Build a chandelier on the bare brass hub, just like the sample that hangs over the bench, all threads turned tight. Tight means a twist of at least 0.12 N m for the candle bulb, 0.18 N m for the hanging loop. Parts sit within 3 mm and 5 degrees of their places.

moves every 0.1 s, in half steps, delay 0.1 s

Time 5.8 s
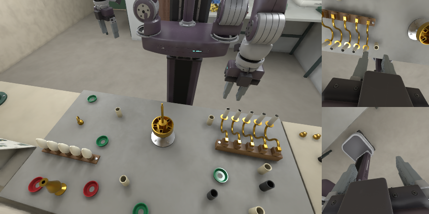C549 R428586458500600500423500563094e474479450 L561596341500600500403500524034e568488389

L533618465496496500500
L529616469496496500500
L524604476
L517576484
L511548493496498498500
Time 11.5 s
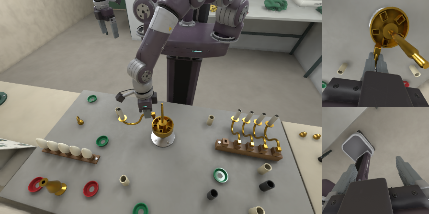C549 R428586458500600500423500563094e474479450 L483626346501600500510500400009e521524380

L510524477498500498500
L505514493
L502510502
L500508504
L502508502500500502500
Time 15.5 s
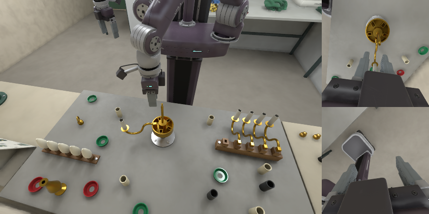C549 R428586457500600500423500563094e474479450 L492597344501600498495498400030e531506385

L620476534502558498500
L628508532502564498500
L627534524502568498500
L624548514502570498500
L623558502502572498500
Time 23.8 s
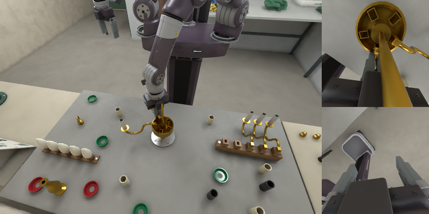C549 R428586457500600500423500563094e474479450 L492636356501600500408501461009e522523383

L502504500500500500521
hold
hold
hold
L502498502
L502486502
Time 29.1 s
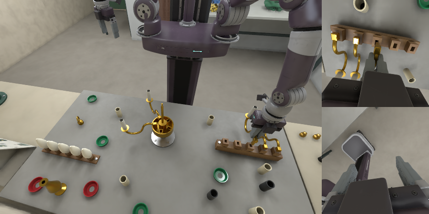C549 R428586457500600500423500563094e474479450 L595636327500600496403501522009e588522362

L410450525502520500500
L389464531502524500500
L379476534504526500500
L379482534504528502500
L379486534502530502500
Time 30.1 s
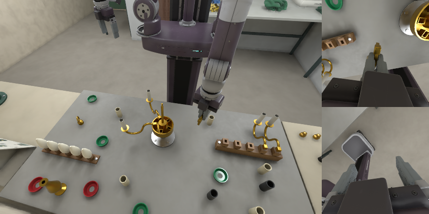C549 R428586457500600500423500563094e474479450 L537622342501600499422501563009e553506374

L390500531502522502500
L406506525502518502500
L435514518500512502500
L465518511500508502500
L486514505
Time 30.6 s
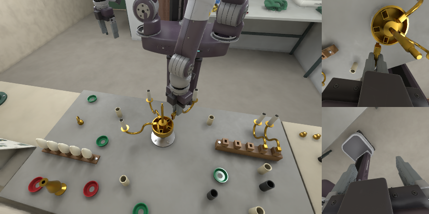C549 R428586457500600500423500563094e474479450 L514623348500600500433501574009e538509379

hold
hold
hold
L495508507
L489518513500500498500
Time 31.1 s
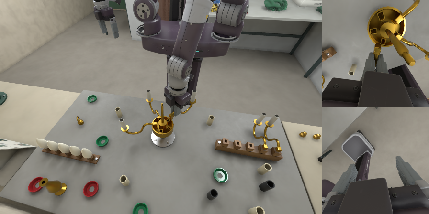C549 R428586457500600500423500563094e474479450 L512624349500600500434500575009e536510379

L485526516498500498500
L485530516
L491524511498500500500
L499516506
L502510500
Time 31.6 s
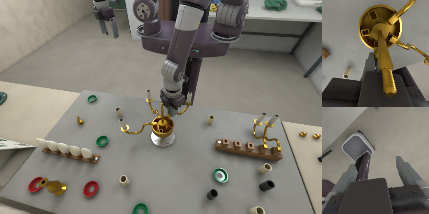C549 R428586457500600500423500563094e474479450 L509630352501600499434502575009e532514380

L502508500
L502508500
L502508500
hold
hold
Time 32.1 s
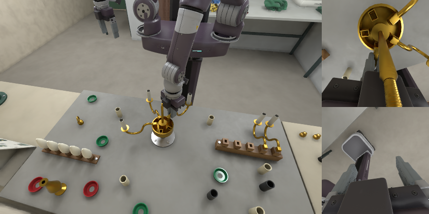C549 R428586458500600500423500563094e474479450 L509632352501600498434502575009e532516379

hold
L500510502
L502520502
L502522502
L502518502
hold
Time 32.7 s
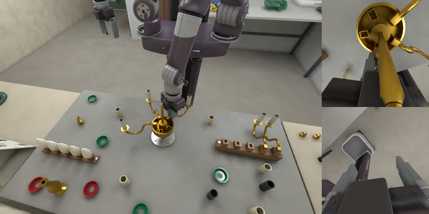C549 R428586457500600500423500563094e474479450 L509635352501600498434502575009e531518378

hold
L502504502500500500521
hold
hold
L502502500
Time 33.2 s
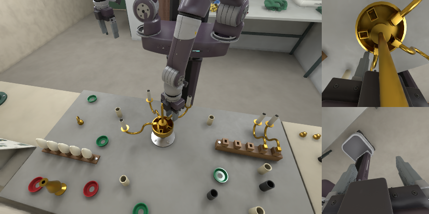C549 R428586457500600500423500563094e474479450 L509636352501600498434502575030e531519378

L502500500
L502488500
L504472500
L526456495500496500500
L551446489500492500500
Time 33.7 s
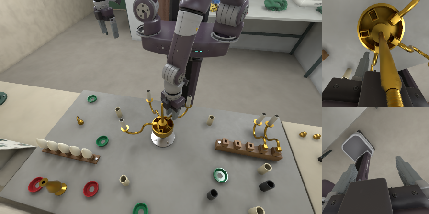C549 R428586457500600500423500563094e474479450 L510632351501600498434502575030e532517379

L586458477500486500500
L613478469500482500503
L629494465500478500500
L631500465500476500500
L631504465500474500500
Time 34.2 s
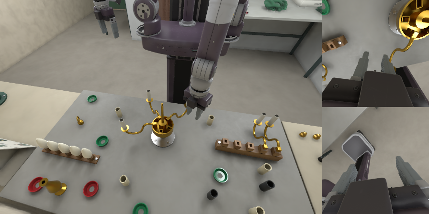C549 R428586457500600500423500563094e474479450 L535624344500600498423501564033e547507376

L631506465500474500500
L631508465500472498500
L631510465498472498500
L631510463498472498500
L631512465500474498500
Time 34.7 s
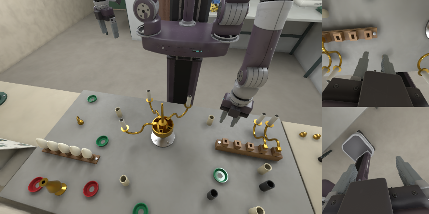C549 R428586457500600500423500563094e474479450 L568626335499600498410500544033e569508370

L631514465500476500500
L629516465498476500500
L619520466498480498500
L604524472500484498500
L572524481500490498500
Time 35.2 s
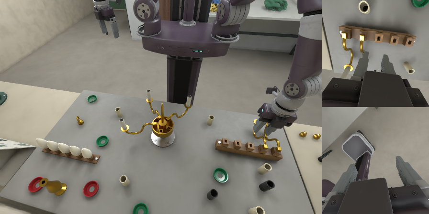C549 R428586457500600500423500563094e474479450 L597629327498600497404499527033e590515365

L541524490498494498500
L516516496
hold
hold
hold
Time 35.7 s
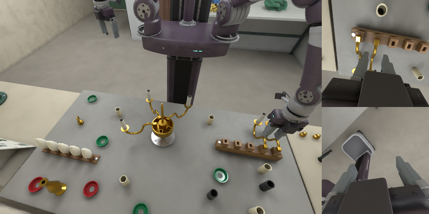C549 R428586457500600500423500563094e474479450 L608633324499600497402500522033e596520364

hold
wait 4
L500512500
L500528500
L500550502
L500564502
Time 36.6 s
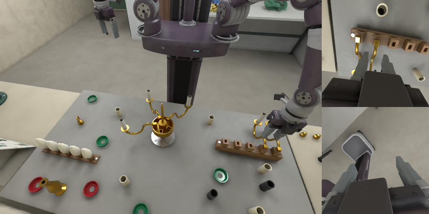C549 R428586457500600500423500563094e474479450 L608635324499600497402500522033e596522363

L500558502
L500540500
L500520500
hold
hold
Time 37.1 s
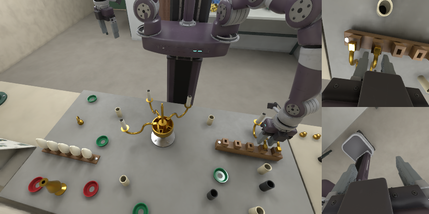C549 R428586457500600500423500563094e474479450 L608647323499600497402500522033e597532360

hold
hold
L500502502500500500467
hold
hold
hold
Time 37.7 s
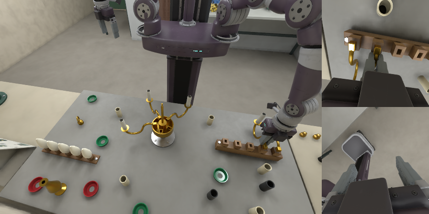C549 R428586457500600500423500563094e474479450 L608647323499600497402500522009e597532360

L500494502
L500482502
L500460502
L500442504
L482434504500508498500
L452436505502524498500
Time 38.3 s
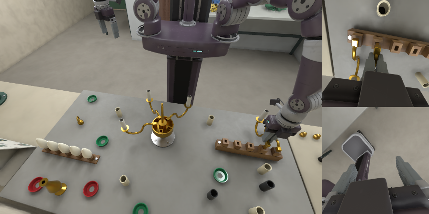C549 R428586457500600500423500563094e474479450 L608640324499600497402500522009e597526362

L418444506502542500500
L392458507502554500500
L378472508502564500500
L372480511502570500500
L372484511502574500500
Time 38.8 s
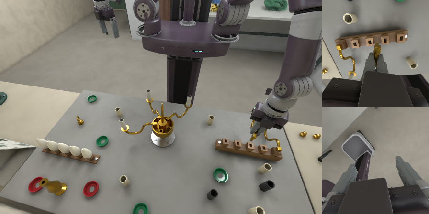C549 R428586457500600500423500563094e474479450 L590627325500600497414502551009e582513365

L372488511502576500500
L372490509502580500500
L372490509502580500500
L372490509502580500500
L372490509502578502500
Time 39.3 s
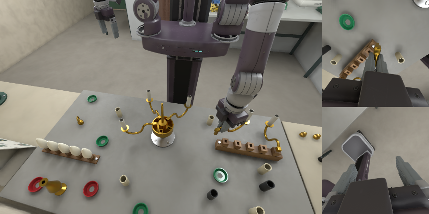C549 R428586457500600500423500563094e474479450 L557623327500600498465502594009e562511368

L372492511502574502500
L372494511502568502500
L378498510500560500500
L390506509500550502500
L416512506500536502500
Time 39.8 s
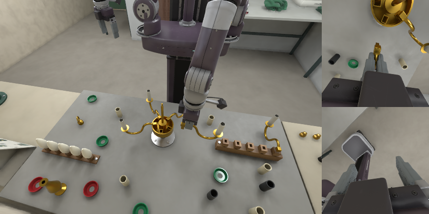C549 R428586457500600500423500563094e474479450 L524621329501600500529500596009e543514371

L448518503500522502500
L474516503500512500500
hold
hold
hold
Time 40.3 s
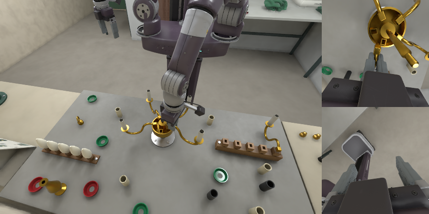C549 R428586457500600500423500563094e474479450 L508624330501600500551499586009e536520371

hold
hold
hold
L504502502
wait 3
L505508510
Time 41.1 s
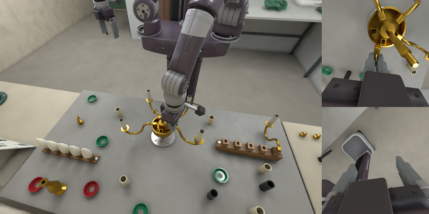C549 R428586457500600500423500563094e474479450 L509624330500600500551500586009e536520371

L510516517500502502500
L512524523
L512526523
L508522515
L505514508
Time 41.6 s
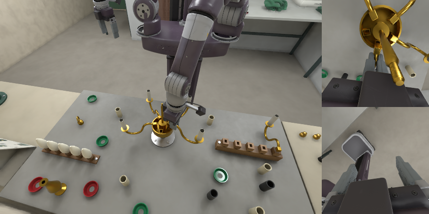C549 R428586457500600500423500563094e474479450 L511629335499600501552500586009e536520372

L502510502
L502510500500500500500
L502508500
L502508502
hold
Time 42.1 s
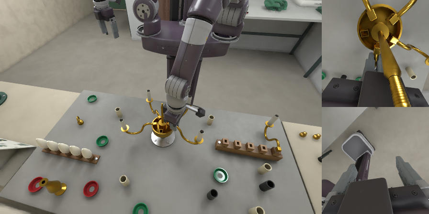C549 R428586457500600500423500563094e474479450 L511631335499600501552500586009e536522371

hold
hold
L502508502
L502516502
L502520502
L502516502
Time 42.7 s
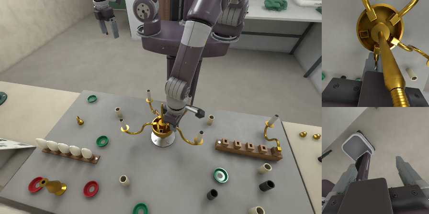C549 R428586457500600500423500563094e474479450 L511634335499600501552500586009e535524370

L502510502
hold
hold
L502504502500500500521
hold
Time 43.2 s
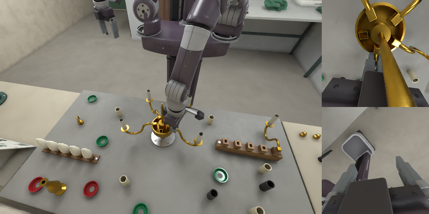C549 R428586457500600500423500563094e474479450 L511635335499600501552500586009e535525370

hold
hold
L502492502
L502480500
L514464501500494500500
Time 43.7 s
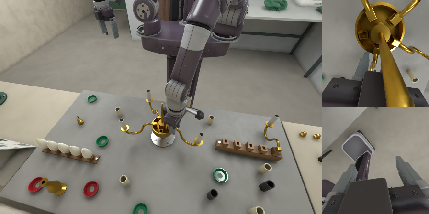C549 R428586457500600500423500563094e474479450 L511635335499600501552500586030e535525370

L535450505500486500500
L567452507500472500500
L601468510500458500500
L624484510500448500503
L632494509500442498500
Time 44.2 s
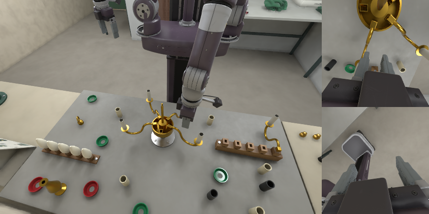C549 R428586457500600500423500563094e474479450 L523625336499600500535500594030e544514372

L631500505500436498500
L631504501500432498500
L632506497500430498500
L632508493500428498500
L631508487500426500500
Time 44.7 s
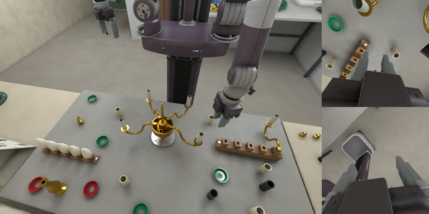C549 R428586457500600500423500563094e474479450 L557624336499600499479501598033e564508371

L629510483500426500500
L628510477500428498500
L628510473500432498500
L627512467500434498500
L627514465498438498500
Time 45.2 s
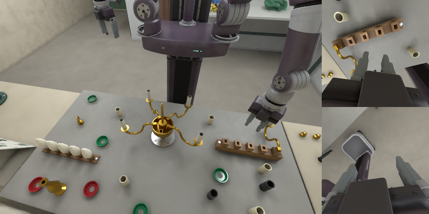C549 R428586457500600500423500563094e474479450 L593626330498600498421500561033e585511368

L619518464498446498500
L605522466500454498500
L582524474500466498500
L551524483498478498500
L525520491
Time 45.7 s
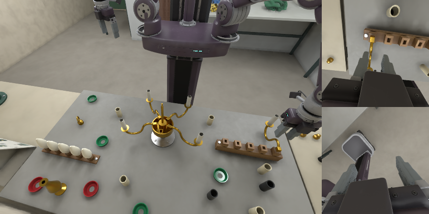C549 R428586457500600500423500563094e474479450 L619631322499600498403499524033e601521365

L508510497498496498500
hold
hold
L500502502500500500500
L500508500
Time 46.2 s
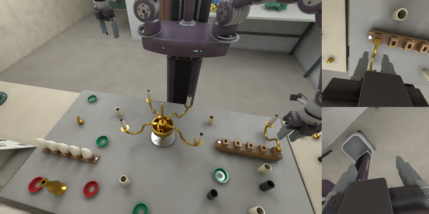C549 R428586457500600500423500563094e474479450 L621632321500600497402500522033e603524364

L500520500
L498540500
L498560500
L498564502
L500550502
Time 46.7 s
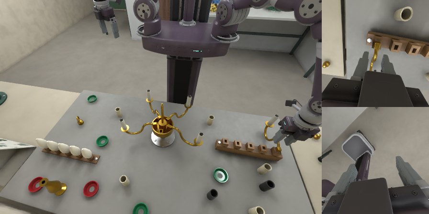C549 R428586457500600500423500563094e474479450 L621640321499600497402500522033e604530362

L500528502
L500512502
hold
hold
hold
hold
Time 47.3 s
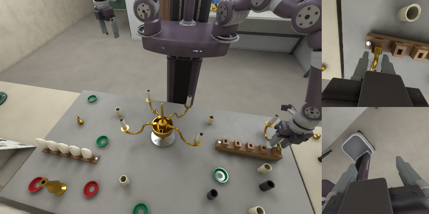C549 R428586457500600500423500563094e474479450 L621647321499600497402500522033e605536361

L498502500
L496500500
hold
hold
L500502502
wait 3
L500500502500502500467
hold
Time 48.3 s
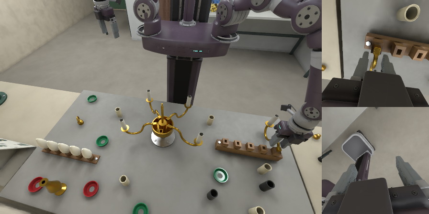C549 R428586457500600500423500563094e474479450 L621647321499600497402500521033e604536361

L500502500500500500500
L500502500
L500494500
L500480502
L500458502
